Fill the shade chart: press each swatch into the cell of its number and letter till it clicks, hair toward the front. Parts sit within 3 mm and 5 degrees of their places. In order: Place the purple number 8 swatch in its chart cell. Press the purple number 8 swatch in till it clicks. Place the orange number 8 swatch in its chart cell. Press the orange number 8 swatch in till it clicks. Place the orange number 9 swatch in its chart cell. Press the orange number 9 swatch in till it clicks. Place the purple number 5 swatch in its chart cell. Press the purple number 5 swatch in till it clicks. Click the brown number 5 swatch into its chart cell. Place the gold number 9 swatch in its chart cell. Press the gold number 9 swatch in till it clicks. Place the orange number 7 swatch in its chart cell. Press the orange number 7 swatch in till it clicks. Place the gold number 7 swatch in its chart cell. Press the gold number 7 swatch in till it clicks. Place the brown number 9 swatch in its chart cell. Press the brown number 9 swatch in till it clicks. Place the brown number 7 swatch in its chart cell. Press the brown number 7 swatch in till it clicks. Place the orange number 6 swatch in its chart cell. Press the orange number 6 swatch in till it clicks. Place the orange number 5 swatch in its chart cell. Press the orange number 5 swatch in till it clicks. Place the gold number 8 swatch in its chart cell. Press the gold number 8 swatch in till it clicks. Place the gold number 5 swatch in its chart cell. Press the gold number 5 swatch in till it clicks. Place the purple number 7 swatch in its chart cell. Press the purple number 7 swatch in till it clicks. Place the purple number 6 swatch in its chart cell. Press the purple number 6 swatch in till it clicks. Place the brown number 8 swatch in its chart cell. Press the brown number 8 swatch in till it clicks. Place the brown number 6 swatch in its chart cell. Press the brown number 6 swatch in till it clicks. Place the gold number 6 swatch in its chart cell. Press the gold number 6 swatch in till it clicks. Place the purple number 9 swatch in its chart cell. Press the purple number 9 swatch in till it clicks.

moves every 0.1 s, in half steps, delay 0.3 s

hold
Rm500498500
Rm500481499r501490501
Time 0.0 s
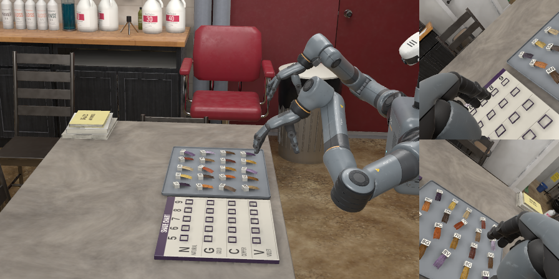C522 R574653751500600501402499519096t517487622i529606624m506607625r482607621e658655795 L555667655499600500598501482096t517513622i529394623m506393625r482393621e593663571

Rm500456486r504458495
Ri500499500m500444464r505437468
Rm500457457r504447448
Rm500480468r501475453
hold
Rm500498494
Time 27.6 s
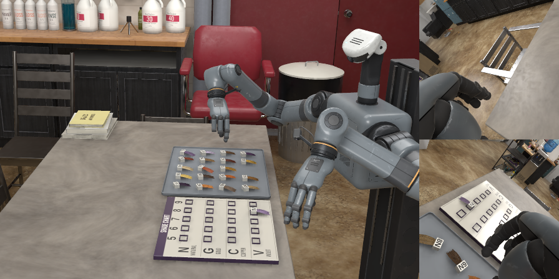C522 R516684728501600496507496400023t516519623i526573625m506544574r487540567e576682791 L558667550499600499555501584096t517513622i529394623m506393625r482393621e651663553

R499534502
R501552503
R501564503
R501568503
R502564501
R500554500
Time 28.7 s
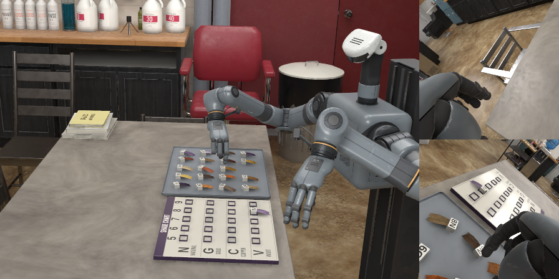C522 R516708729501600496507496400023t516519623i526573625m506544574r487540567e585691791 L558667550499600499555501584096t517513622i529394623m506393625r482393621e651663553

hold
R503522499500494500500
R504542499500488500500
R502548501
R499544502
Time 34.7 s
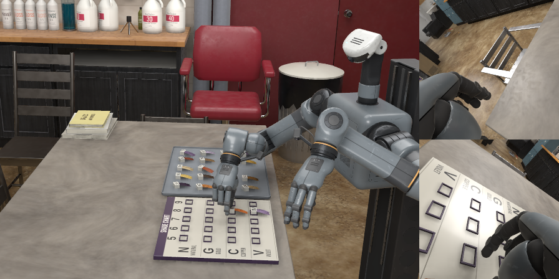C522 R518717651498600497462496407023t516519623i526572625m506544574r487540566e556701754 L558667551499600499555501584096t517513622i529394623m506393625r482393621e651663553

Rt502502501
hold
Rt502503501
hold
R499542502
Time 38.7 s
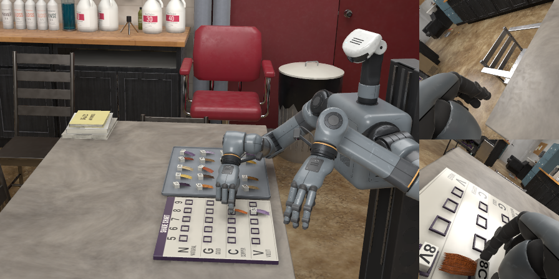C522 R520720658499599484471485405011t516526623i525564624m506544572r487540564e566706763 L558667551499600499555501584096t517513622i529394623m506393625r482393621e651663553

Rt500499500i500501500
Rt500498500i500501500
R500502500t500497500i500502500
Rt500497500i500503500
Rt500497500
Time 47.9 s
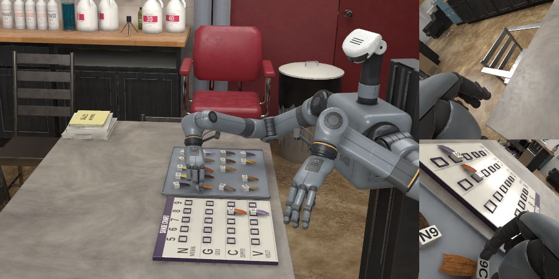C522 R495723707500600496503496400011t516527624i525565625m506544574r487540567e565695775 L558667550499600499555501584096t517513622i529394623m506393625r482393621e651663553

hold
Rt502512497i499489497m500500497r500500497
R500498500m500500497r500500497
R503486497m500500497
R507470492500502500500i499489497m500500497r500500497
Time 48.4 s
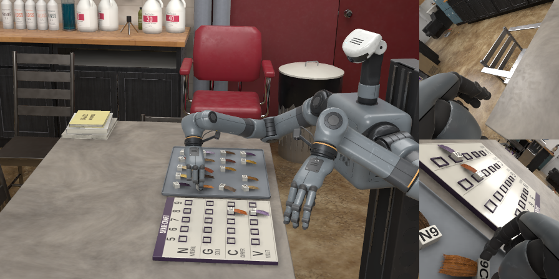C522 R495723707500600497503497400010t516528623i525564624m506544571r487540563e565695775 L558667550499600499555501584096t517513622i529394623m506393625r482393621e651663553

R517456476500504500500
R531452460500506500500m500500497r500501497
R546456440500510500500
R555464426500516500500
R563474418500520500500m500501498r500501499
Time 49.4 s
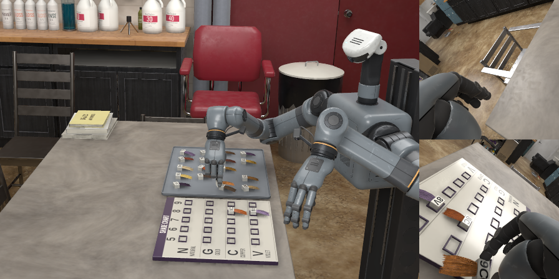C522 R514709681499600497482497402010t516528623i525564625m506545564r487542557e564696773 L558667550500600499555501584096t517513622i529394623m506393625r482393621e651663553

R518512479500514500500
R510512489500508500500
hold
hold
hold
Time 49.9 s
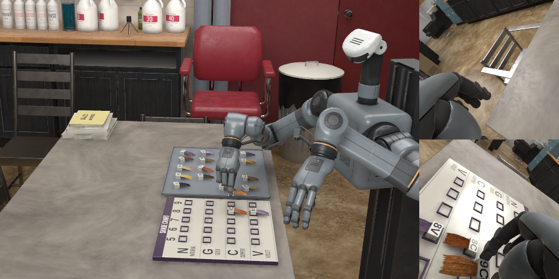C522 R521711671499600497467497406010t516528623i525564625m506545564r486543557e565700769 L558667550499600499555501584096t517513622i529394623m506393625r482393621e651663553

R501520504500506500500
R500538506500510500500
R501538504
R502528501500502500500
R502520501
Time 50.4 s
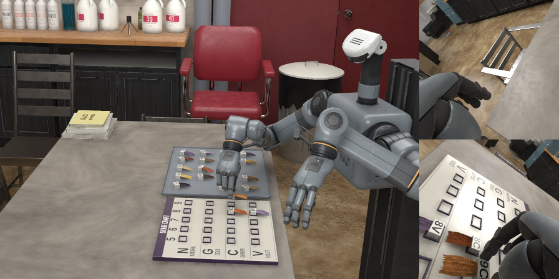C522 R521717672499600497463497407010t516528623i525564625m506545564r486543557e567702770 L558667550499600499555501584096t517513622i529394623m506393625r482393621e651663553

R500512500t502509498i499492497
R500508500t501503499i500497499
Rt501500500i500501500
R501502498t500499500i500502501
R500496500t500499500i500503500
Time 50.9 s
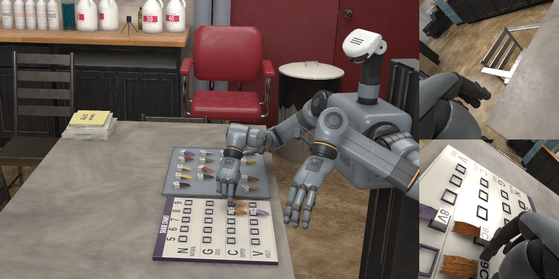C522 R521720672498600497463496407011t516526623i525564624m506545564r486543557e569703771 L558667551499600499555501584096t517513622i529394623m506393625r482393621e651663553

R500482500t500498500i500503500
R498470495t501495500i501506500m500500502r500499502
R490478475t501495500i501506500m500499506r500499505
R483492458m500500506r500499505
R485504465m500500506r500499506
R493512485i500501500m500500506r500499505
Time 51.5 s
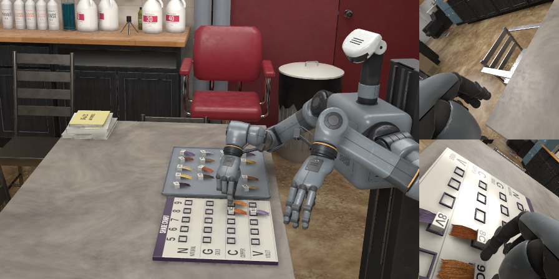C522 R520716670499600497463497407020t516521623i526571625m506544566r487542559e566702768 L558667551499600499555501584096t517513622i529394623m506393625r482393621e651663553

R499516497r500499504
R500522500
R498532499m500500501r500500501
R498538499t501500501r500500501
R497538501
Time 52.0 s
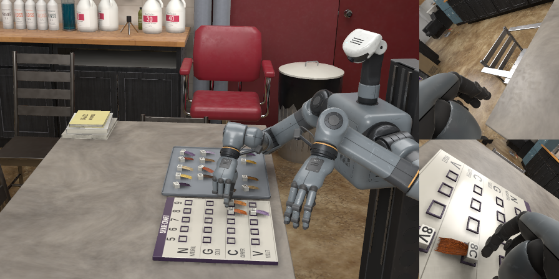C522 R518717665498600497463497407022t516520623i526573625m506544574r487540566e563702764 L558667551499600499555501584096t517513622i529394623m506393625r482393621e651663553

Rt502501501
hold
hold
R501524503
R501508504t501502501
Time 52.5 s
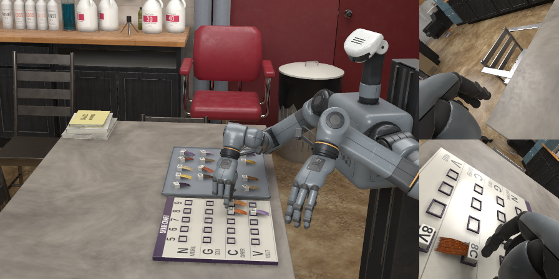C522 R518717665498600498463498407023t516519623i526573625m506544574r487540567e562702764 L559667551499600499555501584096t517513622i529394623m506393625r482393621e651663553

R501486503
R499466504t501501501
R489450513t500499500
R474452527
R453462545499498502500
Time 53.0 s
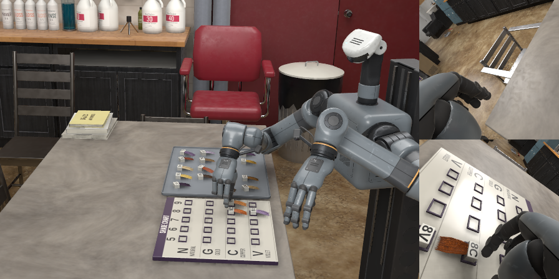C522 R518715665499600498463498407021t517520624i526573625m506544574r487540567e561701764 L558668550500600499555501584096t517513622i529394623m506393625r482393621e651663553

R437472560500494500500
R429480569500490500500e498480518
R428486572500484500500
R426492572500480500500
R424496573500478500500
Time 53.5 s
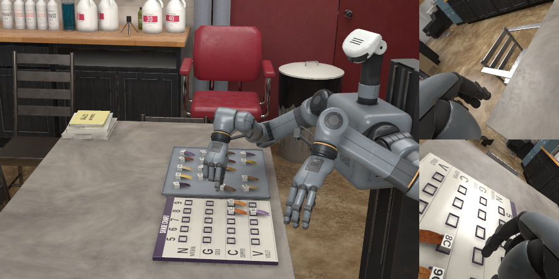C522 R506705677499600497466497406023t517519624i526573625m506544574r487540567e559695768 L558667550499600499555501584096t517513622i529394623m506393625r482393621e651663553

R423502575500476500500
R426506572499476502500
R433510565499476502500
R442514556502476501500
R455516544502480501500
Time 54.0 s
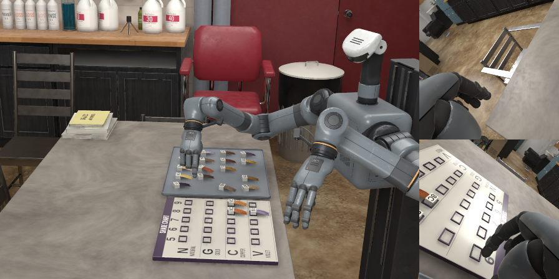C522 R485704699500600496488496401023t517519624i526573625m506544574r487540567e555688769 L558667550499600499555501584096t517513622i529394623m506393625r482393621e651663553

R468516531501482503500
R483514519501486503500
R490512509502492501500
R497508503
hold
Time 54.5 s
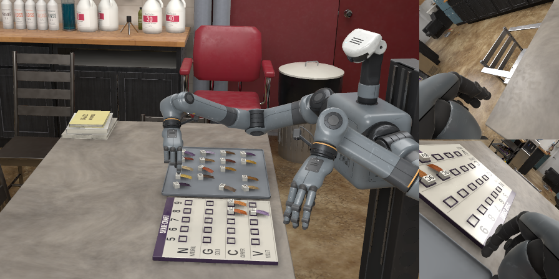C522 R474708709500600496506496400023t517519624i526573625m506544574r487540567e549683764 L558667550499600499555501584096t517513622i529394623m506393625r482393621e651663553

hold
hold
R504522499
R507544498
R504550499
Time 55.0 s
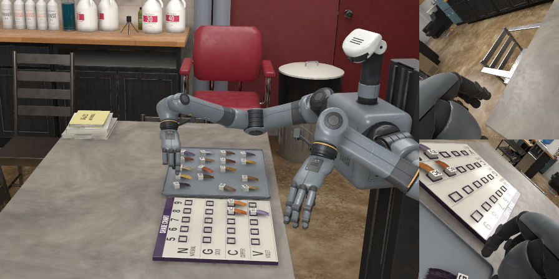C522 R474709710500600497508497400023t517519624i526573625m506544574r487540567e549683764 L558667550499600499555501584096t517513622i529394623m506393625r482393621e651662553

R502544501
R502534501
R500524500t500504500i500498501
R500516500t499509500i499493501
R500512500t499513500i499488500
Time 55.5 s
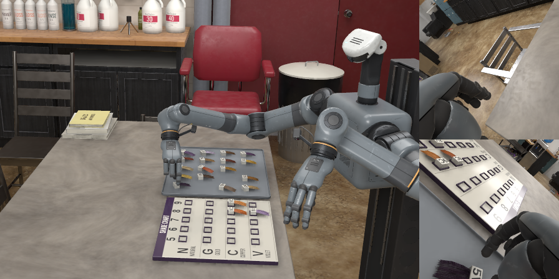C522 R475720710500600497508497400023t517519624i526573625m506544574r487540567e551687764 L558667550499600499555501584096t517513622i529394623m506393625r482393621e651662553

Rt500502499i500496499
Rt501506499i500493498m500500499r500500499
Rt501509497i499490496m500500497r500500497
Rt501513497i499488497
Rm500500497r500500497
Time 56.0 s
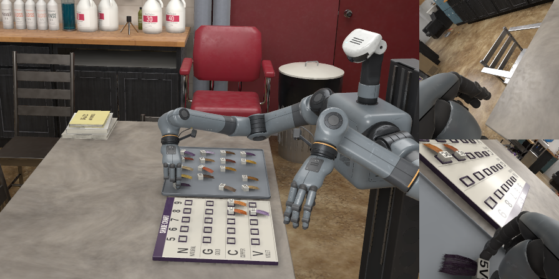C522 R475723710500600497508497400011t517527624i525565625m506544574r487540566e551688763 L558667550499600499555501584096t517513622i529394623m506393625r482393621e651662553

Rm500500497r500500497
R500498500m500500497r500500497
R503486497t503511497m500500497r500500497
R508470490
R519458471500502500500m500500497r500501497
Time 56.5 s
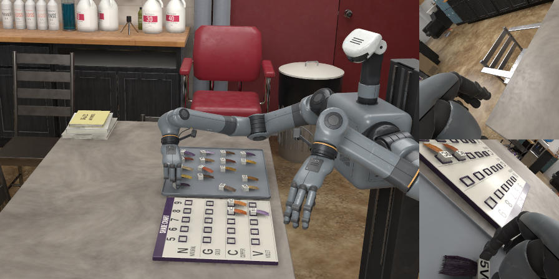C522 R475723710500600497508497400010t515528623i525564625m506544569r487540562e551688763 L558667550499600499555501584096t517513622i529394623m506393625r482393621e651663553

R529456453
R542460434500504500500
R552464419498506499500m500501498r500501498
R558472412498506499500
R559478410501508498500
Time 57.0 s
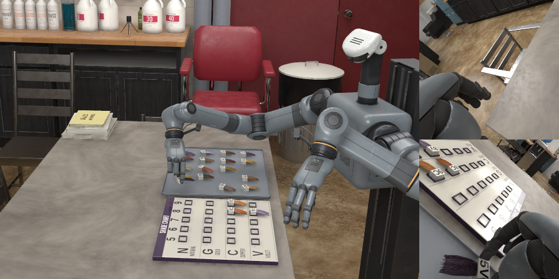C522 R481713700500600497506497400010t516528623i525565625m506544566r487541558e552688764 L558667550500600499555501584096t517513622i529394623m506393625r482393621e651662553

R559484410501510498500
R558486408498510499500
R558490408498510499500
R559492410500512500500
R559494410500514500500
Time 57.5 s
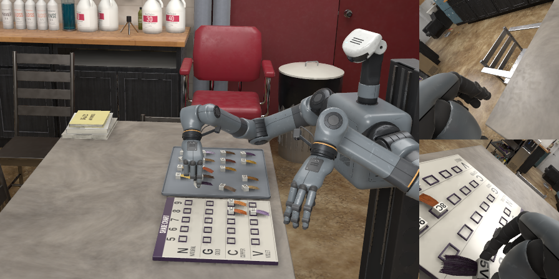C522 R498707672500600497496497400010t516528623i525565625m506545564r487542556e552692759 L558667550500600499555501584096t517513622i529394623m506393625r482393621e651662553

R559496408498512499500
R559498408498512499500
R557500410500514500500
R559502410499514502500
R559504410499512502500
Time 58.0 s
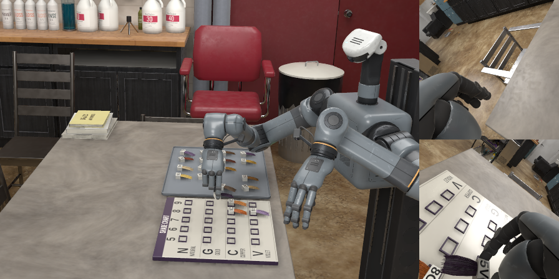C522 R512705650500600497485497401010t516528623i525565625m506545564r487542556e550695748 L558667550500600499555501584096t517513622i529394623m506393625r482393621e651662553

R559508410500512500500
R556510412500510500500
R551512420500510500500
R543514430498510499500
R534514446497508501500
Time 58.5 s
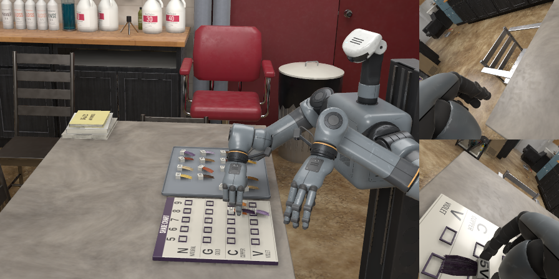C522 R527707625499600497474497404010t516528623i525565625m506545564r487542556e548697730 L558667550500600499555501584096t517513622i529394623m506393625r482393621e651662553

R526516462499506502500
R516514478
R508512490498502499500
R501506496
R500502500
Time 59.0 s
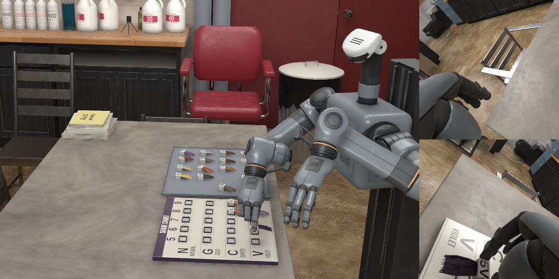C522 R535711611499600497467497406010t516528623i525565625m506545564r487542556e550698719 L558667550499600499555501584096t517513622i529394623m506393625r482393621e651662553

hold
hold
R502518501500506500500
R501534503500510500500
R501536503
R500526500
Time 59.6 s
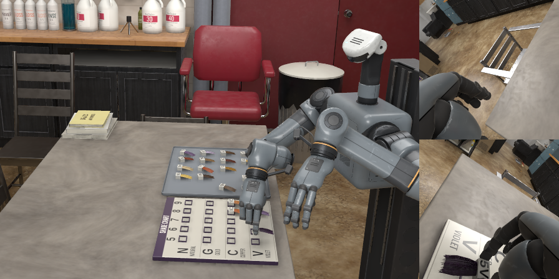C522 R536713611499600496465496406010t516528623i525565625m506545564r487542556e551699719 L558667550499600499555501584096t517513622i529394623m506393625r482393621e651662553

R500518500
R500512500t502508498i499492497m500500499r500501500
R500508500t501503499i500497499r500501500
Rt500499500i500501500m500500501r500499500
R500504500i500502501m500500501r500499500
